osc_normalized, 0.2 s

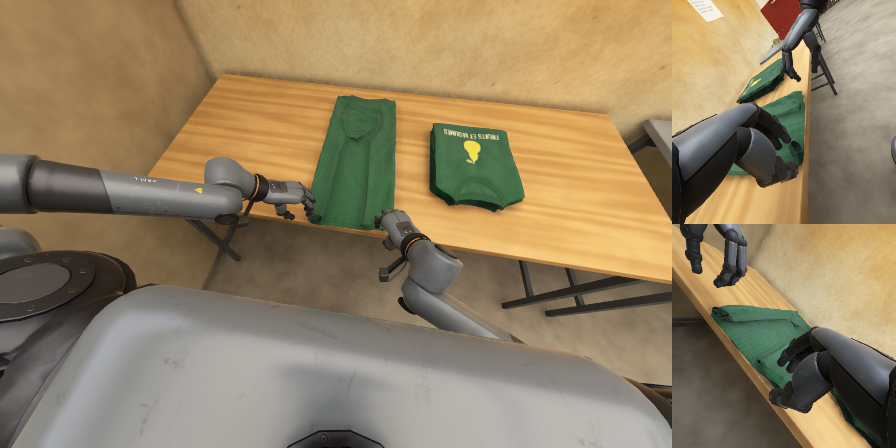R 398 -78 84, 24 10 -97, 90 36 26, 35, tips 16 21 123, 26 72 125, 6 73 125, -15 73 121. L 418 164 96, 6 -12 -99, -45 88 -13, 30, tips 17 -23 123, 26 -70 125, 6 -70 125, -15 -70 121. Base. Head 9 62. Camera 113 10 643, 46 7 -88, 16 -99 0

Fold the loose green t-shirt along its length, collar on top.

[0.021, 0.003, 0.001, 0.007, -0.042, -0.056, -0.09, -0.001, -0.063, 0.000, 0.007, 0.068, 0.000, 0.000, 0.068, 0.000, -0.004, 0.069, 0.000, 0.020, -0.023, -0.006, -0.035, -0.047, 0.168, -0.03, -0.001, 0.076, 0.000, 0.008, -0.069, 0.000, 0.000, -0.067, -0.003, -0.003, -0.069, 0.000, 0.000, 0.000, 0.000, 0.000, 0.000]
